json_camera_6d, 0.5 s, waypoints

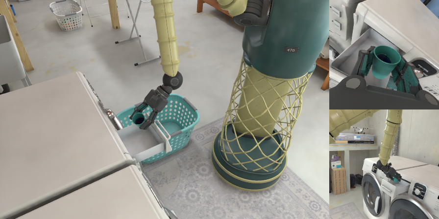R -109 52 1152, -62 77 14, -69 -62 38, 52. Camera 825, -2 -73 -69
{"arm": {"position": [-0.109, 0.052, 1.152], "rotation": [-0.376, -0.138, -0.916, -0.688, -0.621, 0.376], "gripper": 0.052}}

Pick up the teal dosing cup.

{"arm": {"position": [-0.114, 0.048, 1.152], "rotation": [-0.286, 0.194, -0.938, -0.827, -0.545, 0.139], "gripper": 0.042}}
